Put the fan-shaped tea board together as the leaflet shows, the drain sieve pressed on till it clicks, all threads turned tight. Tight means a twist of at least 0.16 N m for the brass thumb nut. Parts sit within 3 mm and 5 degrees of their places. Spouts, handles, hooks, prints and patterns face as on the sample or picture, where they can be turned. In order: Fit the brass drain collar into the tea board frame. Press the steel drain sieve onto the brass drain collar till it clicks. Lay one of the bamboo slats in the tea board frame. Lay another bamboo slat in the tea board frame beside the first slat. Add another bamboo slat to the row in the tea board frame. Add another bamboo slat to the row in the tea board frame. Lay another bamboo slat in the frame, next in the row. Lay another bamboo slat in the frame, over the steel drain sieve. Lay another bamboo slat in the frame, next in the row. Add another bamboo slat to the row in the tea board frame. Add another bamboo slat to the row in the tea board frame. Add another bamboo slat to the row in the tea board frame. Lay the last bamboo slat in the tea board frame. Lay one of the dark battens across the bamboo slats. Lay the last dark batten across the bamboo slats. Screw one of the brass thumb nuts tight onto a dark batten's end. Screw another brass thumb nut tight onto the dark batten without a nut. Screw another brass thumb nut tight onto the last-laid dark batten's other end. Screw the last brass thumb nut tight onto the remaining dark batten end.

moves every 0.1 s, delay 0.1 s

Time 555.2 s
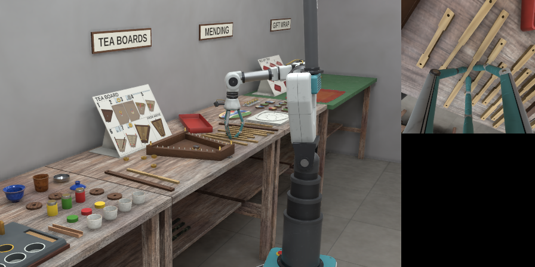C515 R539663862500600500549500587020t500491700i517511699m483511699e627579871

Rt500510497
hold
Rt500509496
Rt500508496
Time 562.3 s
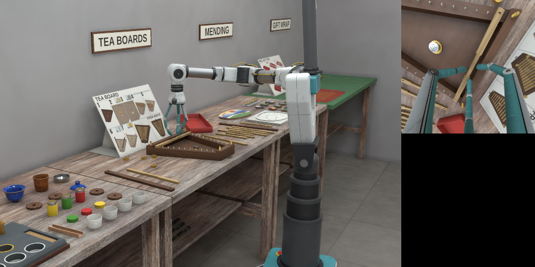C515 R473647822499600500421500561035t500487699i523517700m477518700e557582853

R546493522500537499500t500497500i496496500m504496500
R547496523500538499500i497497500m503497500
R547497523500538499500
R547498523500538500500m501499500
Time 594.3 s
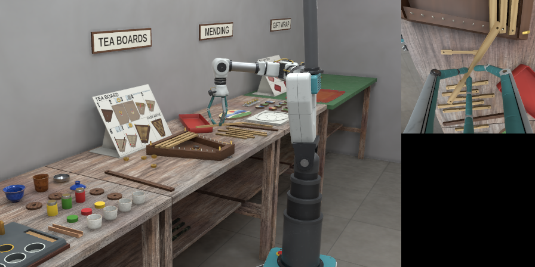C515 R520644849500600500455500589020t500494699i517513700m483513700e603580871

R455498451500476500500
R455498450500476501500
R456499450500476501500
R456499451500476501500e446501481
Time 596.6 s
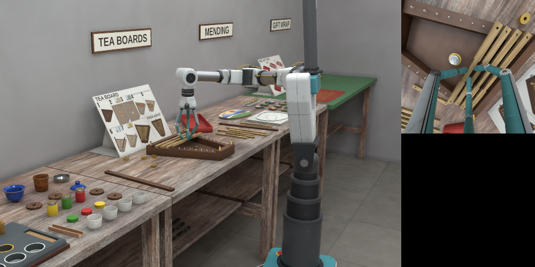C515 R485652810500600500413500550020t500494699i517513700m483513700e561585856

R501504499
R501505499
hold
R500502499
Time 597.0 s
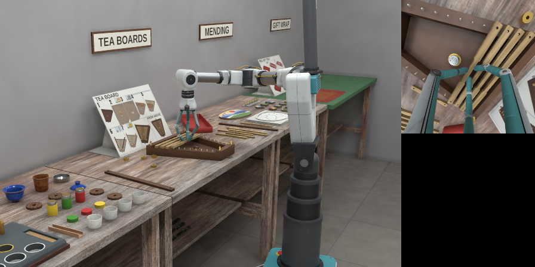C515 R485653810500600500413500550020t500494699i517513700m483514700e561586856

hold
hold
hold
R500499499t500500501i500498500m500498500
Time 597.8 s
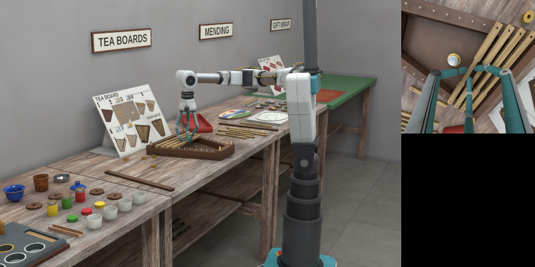C515 R485654810500600500413500550022t500493699i517514700m483514700e561586855

Rt500497500i503501500m497501500
Ri503502500
hold
R500494500t500499500i503502500m498502500
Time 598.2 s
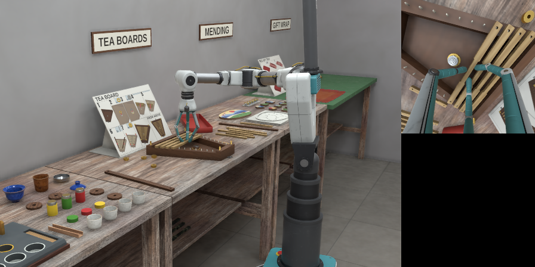C515 R485654810500600500413500550027t500489699i520514700m480515699e561586855

R501485500i503503500
R508477508500504500500
R520473520500511500500t500497500i500500501m500499500
R532476534500519500500t500492500i498497500m501497500
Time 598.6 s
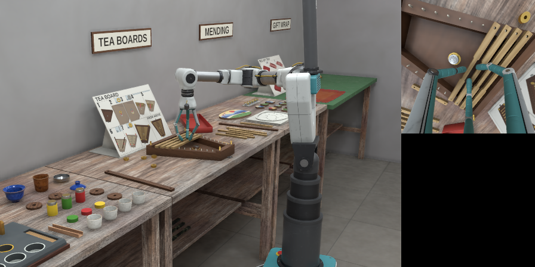C515 R485651811500600500414500551032t500488699i523517700m478516699e562585856

R541482543500524500500i496495500m502496500
R546490549500526500500i496495499m503496500
R548495551500527499500i496496500m504497500
R548497552500527499500m503498500
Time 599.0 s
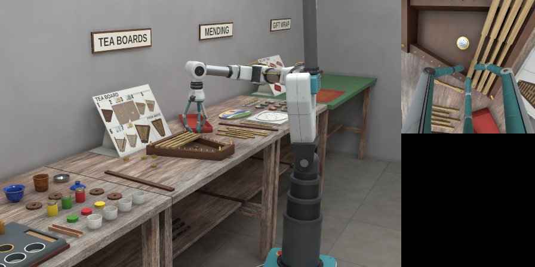C515 R497645825500600500429500570031t500481699i520512700m480512699e576582864

R548498551500527499500
R548499551500527500500
R548498551500527500500
R548498552500527500500
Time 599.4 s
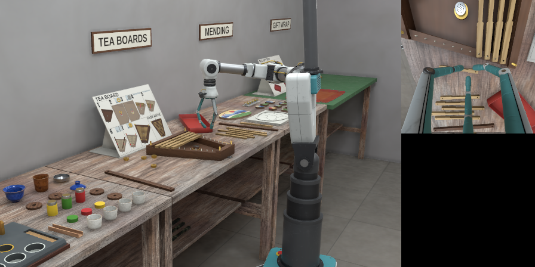C515 R512644843500600500454500589027t500480699i517510700m483510699e597581870

R548498552500528499500
R548498552501528499500
R548498552501527500500
R548499552501527500500
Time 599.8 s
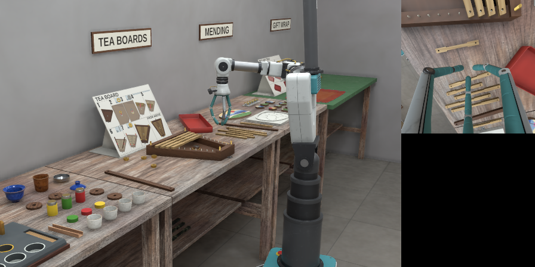C515 R528644861500600499485501599027t500480699i517510700m483510699e616578872

R548499552500527500500
R548500551500527500500
R548501551500527500500
R546505550501527500500
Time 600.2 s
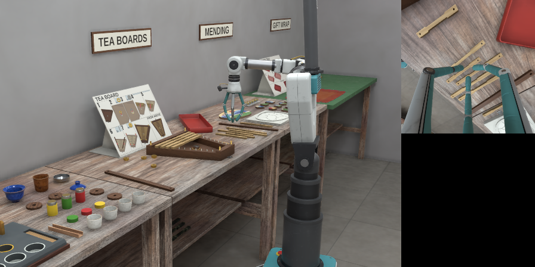C515 R544645879500600499516501599027t500480699i517510700m483510699e633575871

R544512547501526499500
R536519538501521500500
R526526527501513500500
R515526515
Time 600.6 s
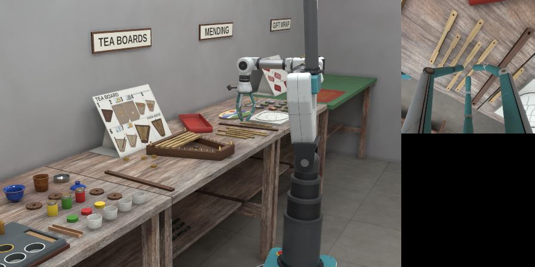C515 R558648896500600500545500590027t500480699i517510700m483510699e643572868

R507522506
R503515501
R501507499500500500500
hold
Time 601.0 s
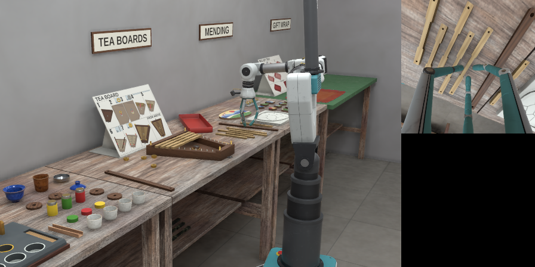C515 R562656900500600500549500587027t500480699i517510700m483510699e645571867

hold
hold
hold
R500503499
R499508498
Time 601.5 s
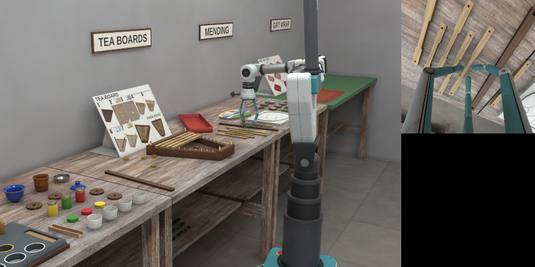C515 R562657900500600500549500587027t500480699i517510700m483510699e645571867

R499512498
R500512498
R501510499
R501507499
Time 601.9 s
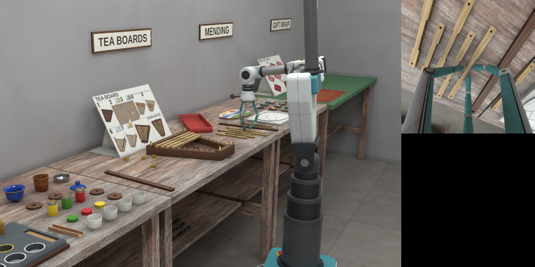C515 R561662900500600500549500587027t500480699i517510700m483510699e644572868

R500504499
hold
hold
hold
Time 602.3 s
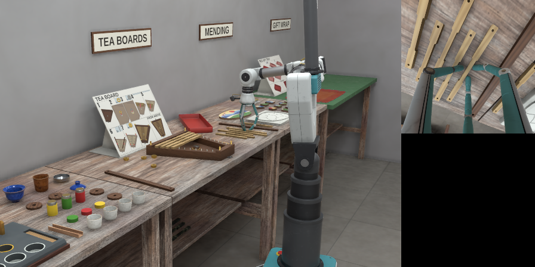C515 R561663900500600500549500587027t500480699i517510700m483510699e643572868

Rt500504502
hold
Rt500505501
Rt500508499
Rt500509499
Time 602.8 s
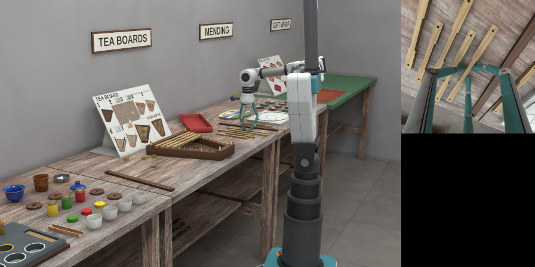C515 R561663900500600500549500587024t500485701i517510700m483510699e643572868

Rt500508499
Rt500509498
Rt500510497
Rt500511496
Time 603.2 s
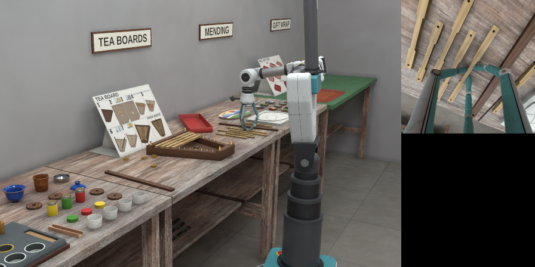C515 R561663900500600500549500587020t500493700i517512700m483512700e643572868

hold
Rt500508496
Rt500506497
hold
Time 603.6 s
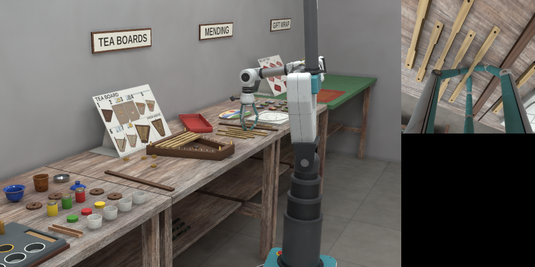C515 R561663900500600500549500587020t500495699i517514700m483514700e643572868

hold
R501490498
R501480498
R499465497500498500500
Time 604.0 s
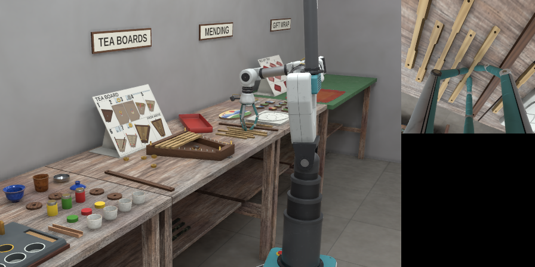C515 R561663900500600500549500587020t500495699i517514700m483514700e643572868

R496454494500495500500
R487456482500489500500
R478464469500483500500
R469477459500478500500
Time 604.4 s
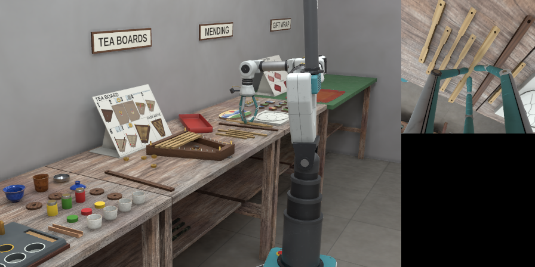C515 R560650898500600500545500590020t500495699i517514700m483514700e644571868

R465486454500476499500
R463492452500476499500
R463496452500476500500
R463497451500476500500e468508507
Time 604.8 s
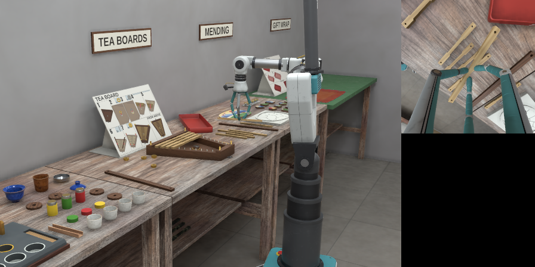C515 R548645882500600500516500599020t500495699i517514700m483514700e635574870

R463498451500476500500e466505507
R463498451500476500500e464505506
R463499452499476500500e460509504
R463499452499476500500e459509503
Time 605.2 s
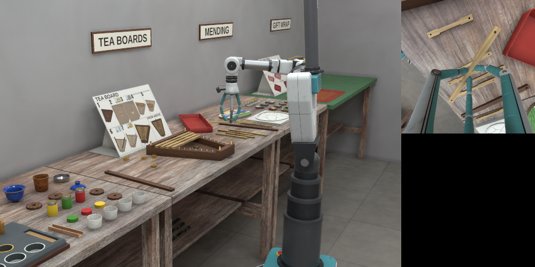C515 R537644868500600500492500600020t500495699i517514700m483514700e625576872

R463498451499477500500
R464499451500477501500
R463498451500476501500
R464499451500476501500
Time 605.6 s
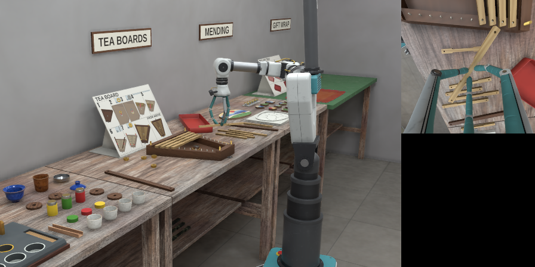C515 R524644852500600500465500594020t500495699i517514700m483514700e610579872

R463498451500476500500
R463499451500476500500
R463499451500476500500
R463499451500476501500
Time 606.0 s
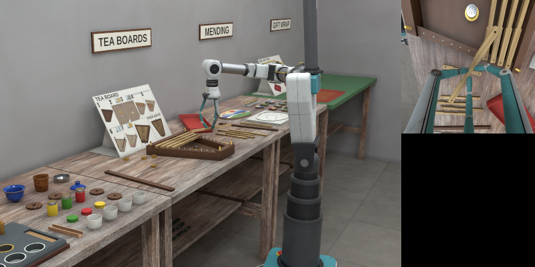C515 R512645835500600500440500580020t500495699i517514700m483514700e593581870

R463499452500477501500
R464501452500477501500e452502481
R466503454500478500500
R471507460500484500500
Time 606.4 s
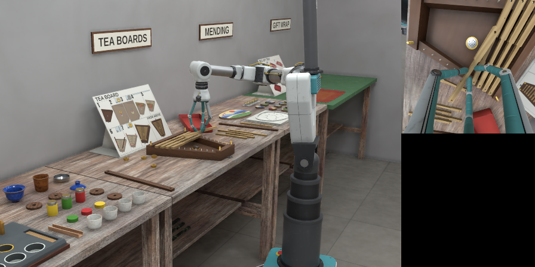C515 R499645819500600500421500561020t500495699i517514700m483514700e575583864

R476510468
R486512480
R493512490500500501500
R499508496
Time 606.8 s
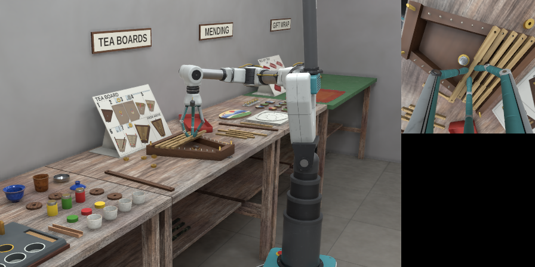C515 R491648808500600500413500549020t500495699i517514700m483514700e564584857

hold
R501501499
hold
hold
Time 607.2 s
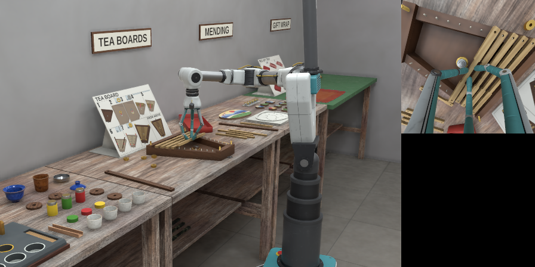C515 R490651807500600500413500549020t500495699i517514700m483514700e564586857

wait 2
R501500498
R501501498
R501502498
R500503498
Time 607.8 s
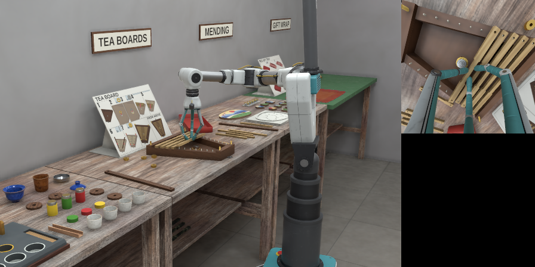C515 R490651807500600500413500550020t500495699i517514700m483514700e564586857

R500504498
R500505499
R501505499
R501504499
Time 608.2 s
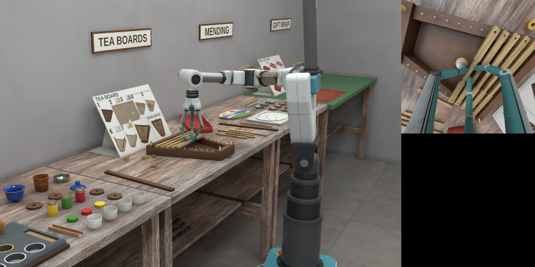C515 R490653807500600500413500549020t500495699i517514700m483514700e564587857

R501503499
hold
hold
hold
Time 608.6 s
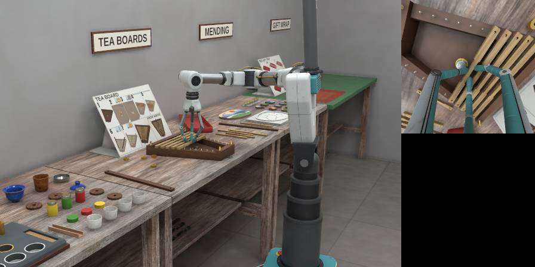C515 R490654807500600500413500549020t500495699i517514700m483514700e564587857

hold
hold
Rt500499501i500497500m500497500
R500500499t500499500i500499500m500499500
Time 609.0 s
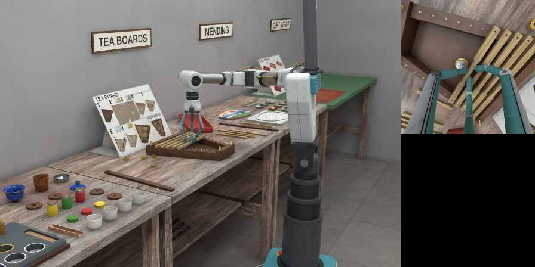C515 R490654807500600500413500549020t500495699i517514700m483514700e564587857

Ri501500500m499500500
R500499499t500501499i501502500m499502500
Rt500500499i502502500m498502500
Rt500498500i503502500m497502500
Rt500496500i504502500m496502500
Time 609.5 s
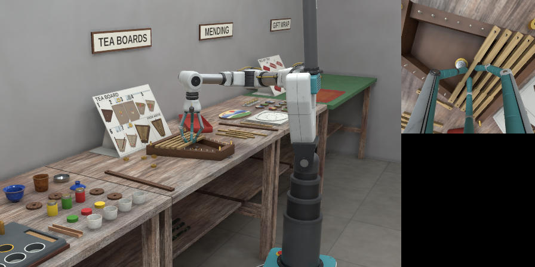C515 R490654807500600500413500549025t500492699i519515700m481515700e564587857

Rt500497500
Ri503502500m497502500
hold
Ri502502500m498502500
hold
Ri502503500m498503500
Rm498503501
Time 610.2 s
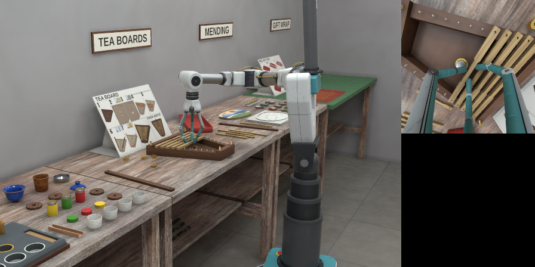C515 R490654807500600500413500549030t500489699i522515700m478516699e564587857

Ri502503501
hold
Ri501503501m499503501
R500495500t500493500i501502500m498502500
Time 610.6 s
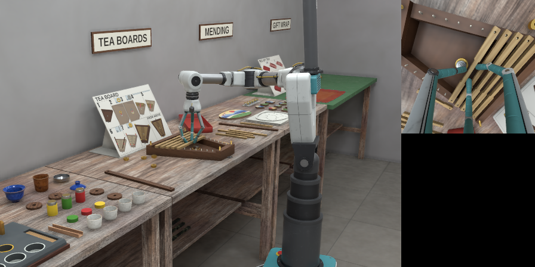C515 R490654807500600500413500549031t500489699i522516700m478516700e564587857

R500487500t500492500i502500500m498501500
R506479506500504500500m498500500
R517474517500511500500t500497501i500498500m499498500
R529476530500518500500i497497500m502497500
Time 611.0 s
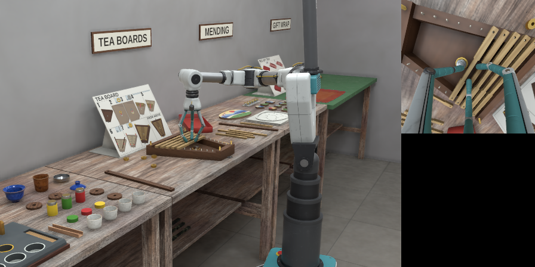C515 R490651808500600500414500550038t500481699i524516700m476517700e564586857

R538482539500523500500i496496499m504496499
R543489545500526500500i495496500m505497500
R545493547500527499500i496497500m504497500
R546496548500528499500m504497500
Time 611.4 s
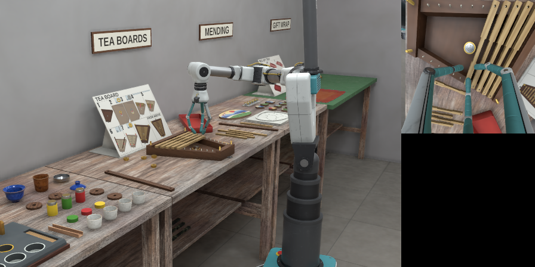C515 R501645820499600500428500569032t500480700i520512700m479512699e578583865

R546498548500528499500
R546498548501528500500m501499500
R546498548501528500500
R546498548500527499500
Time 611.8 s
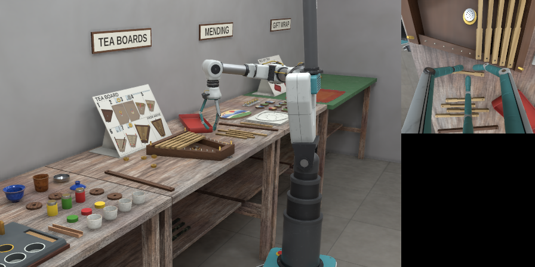C515 R516644837499600500454500589027t500480700i518510700m483510699e598581871

R546498549500527499500
R546499549500527500500
R546499549501528500500
R546498548501528500500
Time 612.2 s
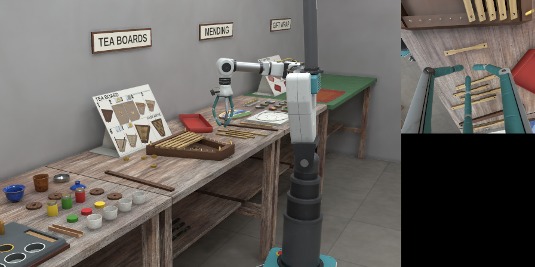C515 R533644856500600500488500599027t500480700i518510700m483510700e623577872

R546498548500528499500
R546500548500528500500
R546502548500528500500
R544507546501526500500
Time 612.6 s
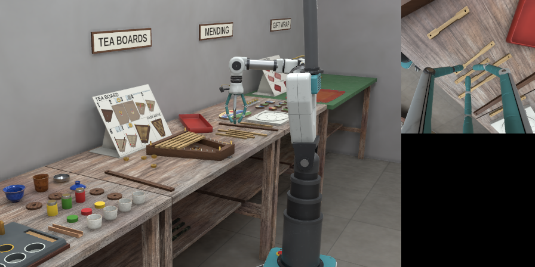C515 R546644871500600500517500599027t500480700i518510700m483510700e635574870

R540513542501524500500
R532520534501519499500e521498494
R522526523500512500500e512500495
R512525513
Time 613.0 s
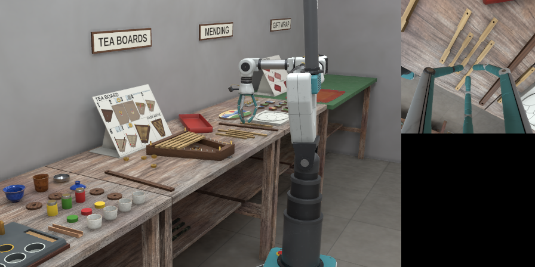C515 R560650887500600500546500589027t500480700i518510700m483510700e648571866

R506521505
R503513500
R501507498
hold
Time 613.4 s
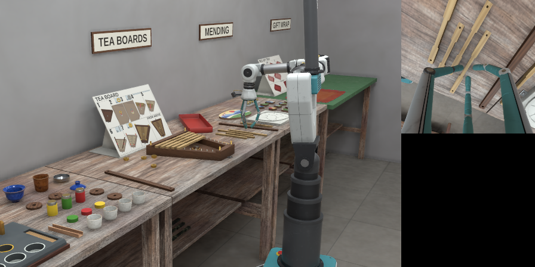C515 R563657890500600500548500588027t500480700i518510700m483510700e648571866

hold
hold
hold
R500503499
R499508499
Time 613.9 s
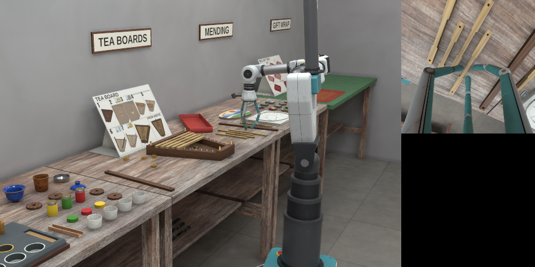C515 R562657890500600500548500588027t500480700i518510700m483510700e648571866

R500511498
R500511498
R501510498
R501508499
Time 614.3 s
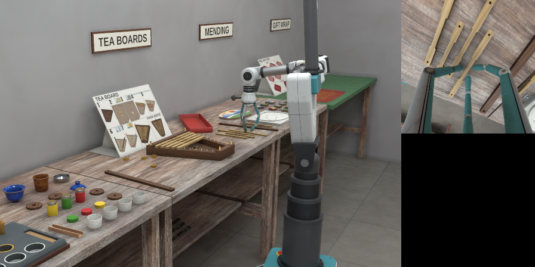C515 R562661889500600500548500588027t500480700i518510700m483510700e647571867

R501505499
hold
hold
hold
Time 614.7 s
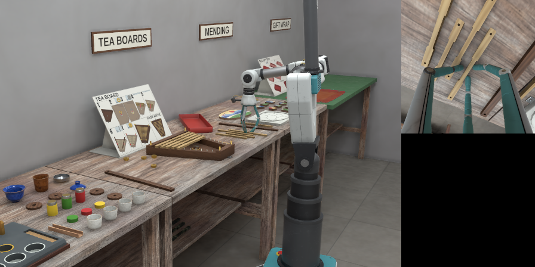C515 R562663889500600500548500588027t500480700i518510700m483510700e647571867

Rt500505501
hold
Rt500506500
Rt500508499
Rt500508499
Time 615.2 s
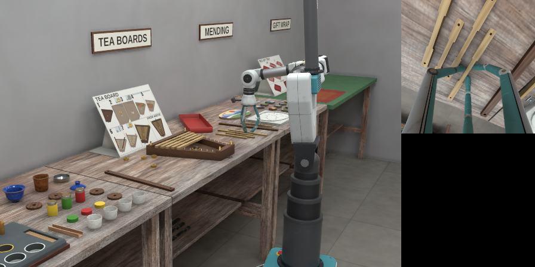C515 R562663889500600500548500588024t500485701i518510700m483510700e647571867

Rt500506499
Rt500508499
Rt500510498
Rt500510497
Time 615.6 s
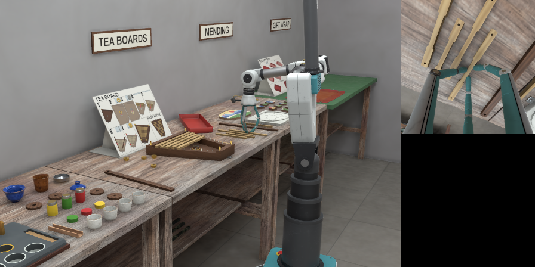C515 R562663889500600500548500588020t500491700i518512700m483511700e647571867

Rt500510496
Rt500507496
Rt500506497
hold
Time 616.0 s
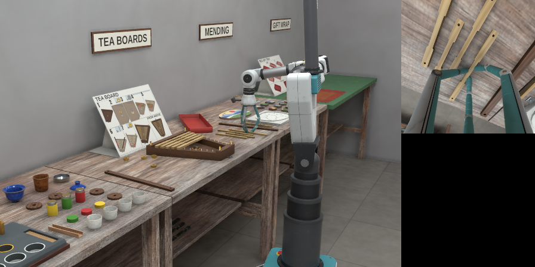C515 R562663890500600500548500588020t500495699i518514700m483514700e647571867

hold
R500490499
R500480498
R499465497500498500500
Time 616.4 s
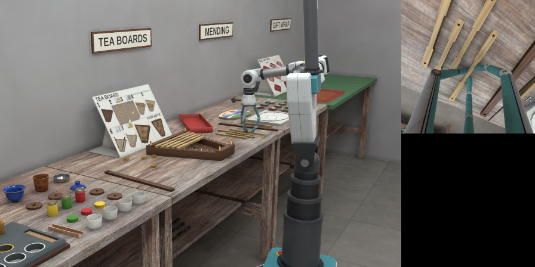C515 R562663890500600500548500588020t500494699i518514700m483514700e647571867

R498456494500495499500
R489457484500489499500
R480465473500483500500
R471476463500479500500
